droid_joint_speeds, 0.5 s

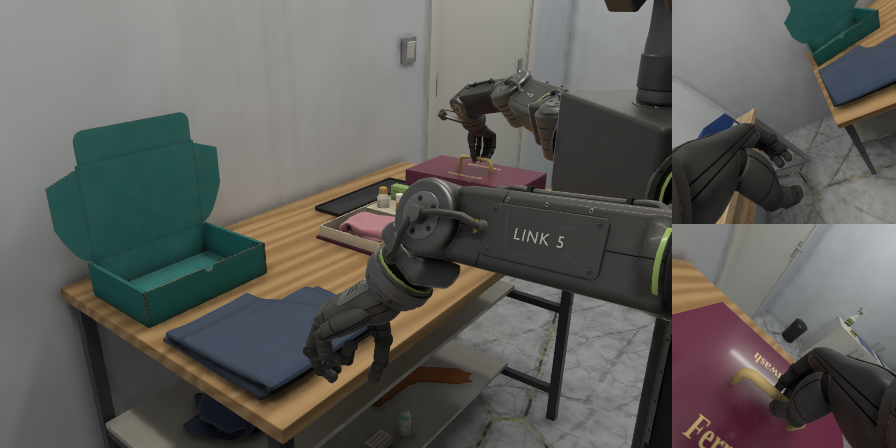R joints 72 99 -111 26 91 -60 70, 24 -882 929, 0 0 -100, -70 -71 -1, 7, tips 13 28 104, 18 48 105, 3 48 105, -10 50 102, -24 44 92. L joints 122 67 -120 126 76 -55 44, 471 218 1011, -3 1 -100, -94 34 3, 30, tips 12 -18 104, 19 -60 106, 5 -60 105, -8 -34 55, -18 -33 50. Torso joints 700. Base. Camera 507 728 1376, -4 -93 -36, -100 6 -3

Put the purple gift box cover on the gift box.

[-0.30, 0.15, 0.84, 0.13, -0.44, -0.29, -0.06, 1.00, 0.000, -0.003, 0.001, 0.000, -0.002, -0.001, 0.000, 0.000, 0.000, 0.000, 0.000, 0.000, 0.000, 0.000, 0.000, 0.00, 0.00, 0.00, 0.00, 0.00, 0.00, 0.00, 0.62, 0.000, 0.000, 0.000, 0.000, 0.000, 0.000, 0.000, 0.000, 0.000, 0.000, 0.000, 0.000, 0.000, 0.000, 0.000, 0.000, 0.000, 0.000, 0.000]
